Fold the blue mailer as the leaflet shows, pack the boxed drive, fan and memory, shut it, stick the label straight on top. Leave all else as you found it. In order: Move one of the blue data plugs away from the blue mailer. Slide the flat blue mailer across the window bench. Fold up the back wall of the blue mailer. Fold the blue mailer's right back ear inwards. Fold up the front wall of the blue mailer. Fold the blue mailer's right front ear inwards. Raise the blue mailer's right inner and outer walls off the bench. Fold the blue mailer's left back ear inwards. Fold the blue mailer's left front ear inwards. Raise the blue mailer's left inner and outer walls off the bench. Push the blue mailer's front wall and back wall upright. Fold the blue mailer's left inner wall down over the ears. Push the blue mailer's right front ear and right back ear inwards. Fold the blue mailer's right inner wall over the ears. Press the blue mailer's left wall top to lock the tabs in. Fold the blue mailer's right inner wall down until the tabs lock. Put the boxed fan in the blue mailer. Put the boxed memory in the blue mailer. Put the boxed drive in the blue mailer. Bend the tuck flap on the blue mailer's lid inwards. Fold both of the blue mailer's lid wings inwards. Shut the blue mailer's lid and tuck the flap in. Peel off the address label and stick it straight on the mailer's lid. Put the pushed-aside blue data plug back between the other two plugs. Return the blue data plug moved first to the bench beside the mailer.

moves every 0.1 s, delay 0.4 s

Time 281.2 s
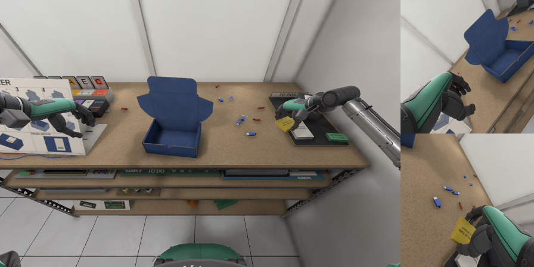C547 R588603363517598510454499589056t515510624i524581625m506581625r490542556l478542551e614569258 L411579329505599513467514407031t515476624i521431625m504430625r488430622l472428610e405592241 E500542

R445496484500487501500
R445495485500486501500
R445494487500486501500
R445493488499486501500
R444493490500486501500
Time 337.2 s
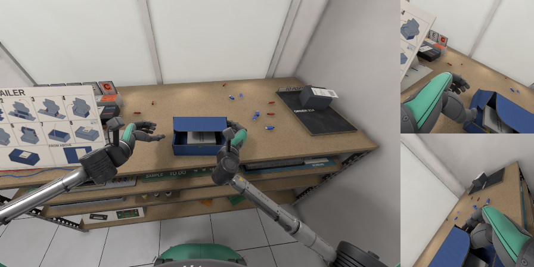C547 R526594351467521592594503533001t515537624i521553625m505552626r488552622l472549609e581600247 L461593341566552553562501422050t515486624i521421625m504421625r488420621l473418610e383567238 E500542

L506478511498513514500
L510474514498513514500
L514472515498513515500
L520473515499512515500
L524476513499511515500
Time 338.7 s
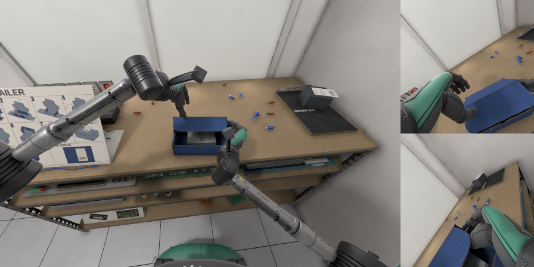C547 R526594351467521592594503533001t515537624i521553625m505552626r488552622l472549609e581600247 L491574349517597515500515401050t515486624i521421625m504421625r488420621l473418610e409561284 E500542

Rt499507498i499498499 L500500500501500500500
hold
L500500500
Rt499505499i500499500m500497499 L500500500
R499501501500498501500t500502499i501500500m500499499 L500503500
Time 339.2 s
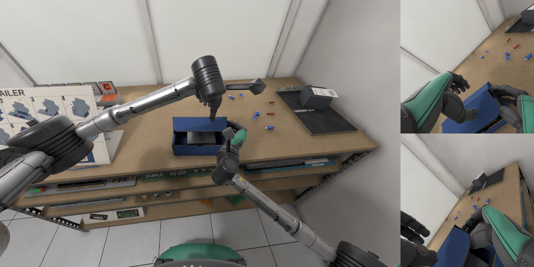C547 R526594351467521592594504533001t515537624i521553625m505552626r488551622l472549609e581600247 L512576348501599516493516402050t515486624i521421625m504421625r488420621l473418610e429557296 E500542

R500502501501497501500t500500499i500501500m500501500r500501500 L500506500
R500502501501497501500t500499500i500502500m500501500r500502500l500502500 L501509500
R501501501500496502500t500498500i500502500m500502500r500503500l500503500 L501509500
R501500502501495502500t500498500i500503500m500502500r500503500l500504500 L500506499
R501500501501495502500t500495500i500506500m500507500r500507500l500506500 L500503499
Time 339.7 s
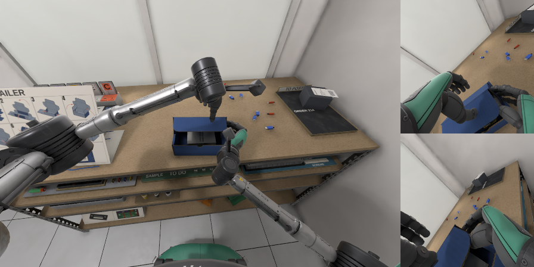C547 R526594351466521592594504533001t515536624i521553625m504552626r488551622l472549609e581600247 L512576348501599516492516402050t515486624i521421625m504421625r488420621l473418610e429557295 E500542

R502501501501495502500t500490500i500512500m500512499r500510500l500517500
R502501500501495503500t500485500i500516501m500513499r500514500l500522500e506500492
R503502498501494503500t500483500i500518501m500515500r500516500l500521500
R503502494500493503500t500482500i500518500m500516500r500518500l499520500e510499485
R506501487500491502500t500482500i500518500m500518501r500520500l500518499e515496478
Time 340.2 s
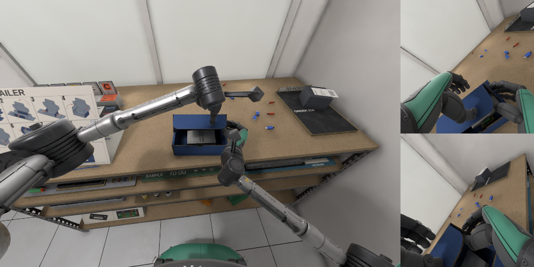C547 R526595351459518589591506541009t515533624i521557624m504556626r488556622l472553609e585599245 L512580348501599516493516402050t515485624i521421625m504421625r488420621l473418610e429559295 E500542

R509502482498489500500t500482500i500518500m500520500r500520500l501516496e521492473
R514500485495487497500t500485500i500513500m500518500r500516500l501512496e528485479
R517497492493486494500t500493500i500509500r500510500e533479490
R518496497492486491500t500498500i500504500e539471502
R518496500492486489500
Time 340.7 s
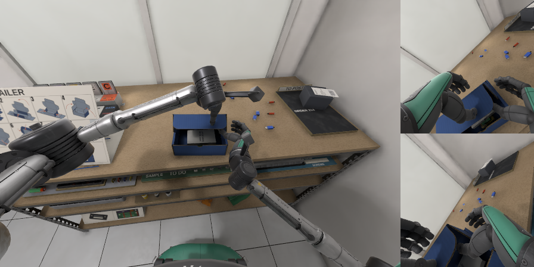C547 R527595349447515584585510552060t515508624i521584625m504581625r488583622l471588609e591598238 L512580348501599516492516402050t515486624i521421625m504421625r488420621l473418610e429559294 E500542

R518496501493487488500
R518497502493487487500
R516498502494487487500
R514498501495487487500
R512499501495487487500
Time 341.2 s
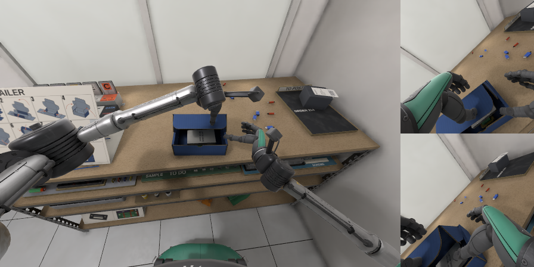C547 R535595344432532565571508570090t515494625i521599626m504599625r487599622l472598606e609585235 L512580348501599516493516402050t515486624i521421625m504421625r488420621l473418610e429559295 E500542

R510499501495486488500
R508499502495486490500 L500501499
R506499502495486490500 L500501498
R504500503494485490500 L500502498
R503500503494484490500 L500502498
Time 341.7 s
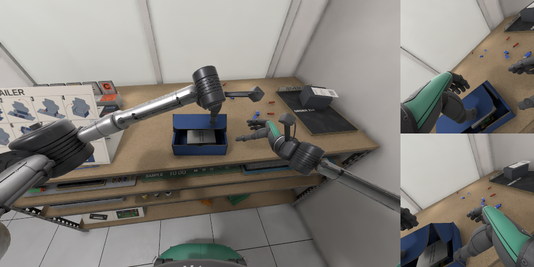C547 R543596343429555544553501585090t515494625i521599626m504599625r487599622l472598606e623564241 L512580348501599516493516402050t515486624i521421625m504421625r488420621l473418610e429559295 E500542

R504500505495483490500 L500502498501499500500
R505500506495483490500 L499502498
R505501508495483491500 L500503498501500500500
R506501510496482491500 L500503498t499500501
R507501512497482492500 L500503497501500500500
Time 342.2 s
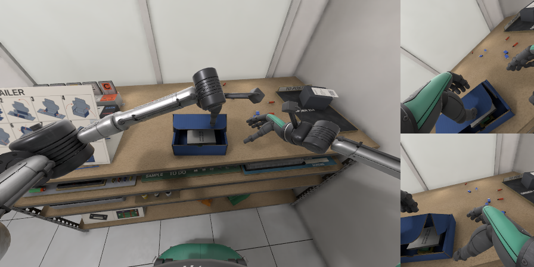C547 R546597344433572519529502596090t515494625i521599626m504599625r487599622l472598606e626554246 L512580347501599516493516402050t515485624i521421625m504421625r488420621l473418610e429559294 E500542

R509502515498482492500 L500503497
R509503519499482494500 L500504497501500500500t500501500
R507504523500482495500 L500504497502500500500
R500508528501482497500 L500505497
R490512532501483499500 L500505497501500500500i499501500
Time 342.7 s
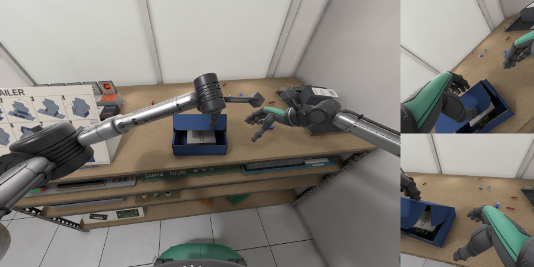C547 R550598348444583493498507600090t515494625i521599626m504599625r487599622l472598606e623555254 L512582346501598518493518402050t515485625i521421625m504421625r488420621l473418610e428560294 E500542

R475517534502484500500 L500505498501500499500
R464519532503486501500 L499504498502500499500t501500499
R460518522502489500500 L499505498502500500500
R462514510502493500500 L500506497502500500500m499500500
R469509499501496500500e487503507 L500505497503500500500
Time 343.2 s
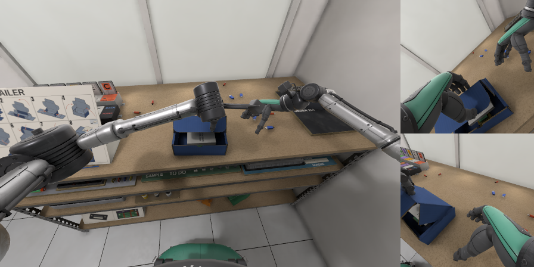C547 R551601361455586476466509594090t515494625i521599626m504599625r487599622l472598606e611561271 L512584345501598520493520402051t514486625i521420625m504420625r488420621l473418610e428561293 E500542

R476506491 L500506498503500500500
R481503489501499500500 L500506499502500500500i501502500
R486504490 L500507499503500500500t500498500m500501500
R492501495 L500508501506500499500
L500510503509500499500
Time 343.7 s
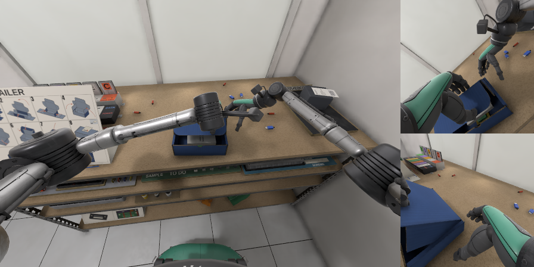C547 R533609369459586470449506586090t515494625i521599626m504599625r487599622l472598606e593565284 L512586344502597524493525403052t515487624i520420625m504420625r488420621l473418610e427563292 E500542

R500500500 L500510505511500499500e494503496
L499510506512500499500t500497501i500502501m501500500
L499507508511500499500
L499506509510500500500
L499505509509500500500t500497500i499501500
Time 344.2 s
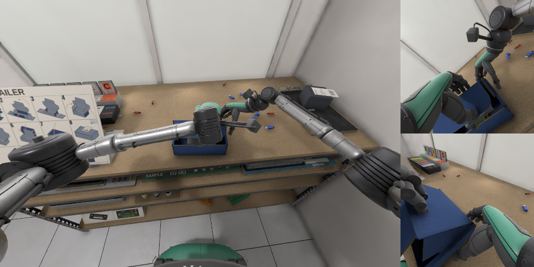C547 R526610366459586470448505586090t515494625i521599626m504599625r487599622l472598606e594567283 L512589344502594534494534406052t515487624i521420625m503421625r488420621l473418610e425565291 E500542

L499506507508500499500
L500509503507500499500i500499499
L499512498505500500500t500499500
Ri500498500 L500513497
L500514497
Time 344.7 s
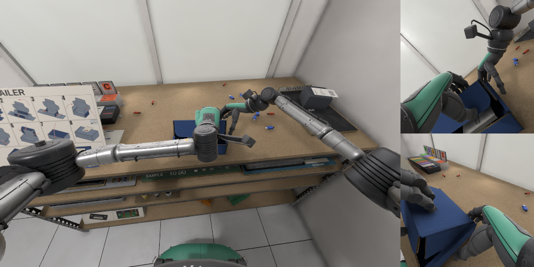C547 R526611366459586470449505586090t515494625i521600625m504599625r487599622l472598606e593567283 L512593348503586551494551414049t515486625i521422626m504421625r488420621l473418610e424567289 E500542

L500513497499500500500
L500510498497500500500t500500499m499501500e499500500
Ri501498501 L499506499
Li500502500
Ri501497501 Lt500494500m500501500r500504500l500503500
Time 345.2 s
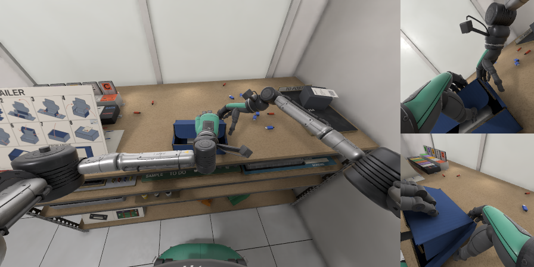C547 R526611366459586470449505586090t515494625i521600625m504599625r487599622l472598606e593567283 L512598348504582557494557418050t515485625i521420625m504420625r488420621l473418610e423570287 E500542

L499502502t500490500i500504500m500502500r500505500l500505500
Rt500502500i500498501m500497500r500498500l500497501 L499502501498500500500
Rt500505500i500499500m500495500r500496500l500495502 L498503500492500501500r500501500
Ri500499500 L497504499485500502500t500494500m500503500r500501500
Rt500504500i500500499m500495500r500496500 L498505498482499502500i500504500l500501500
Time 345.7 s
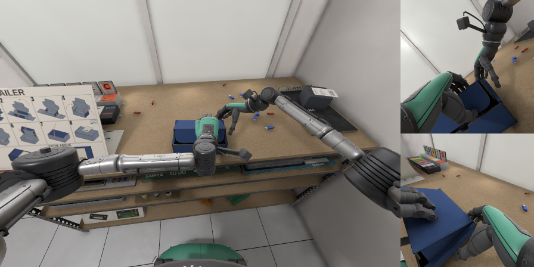C547 R526611366459586470449505586090t515494625i521600625m504599625r487599622l472598606e593567283 L512600346504584555494555417054t515488624i521419625m504419625r488421621l473419610e423570287 E500542

R500500501500499499500t500504500i500500501m500496500r500496500 L498506498482499501500
R500500505500494499500t499500500i500498501m499500500r500496500 L499509498484500501500t500499500i499502500m500502500
R500500509500489500500t500509501i500492501m500498500 L499510498486500501500t500501500i499500500e504496504
R501497510500490501500t501523500i500484502m500495500 L500511499488500501500t500505500i500499500m500501500r500497500l500495500
R505493508500493500500t502536496i499481500m500490499 L499510500490500501500t500505500i500498500r500496500
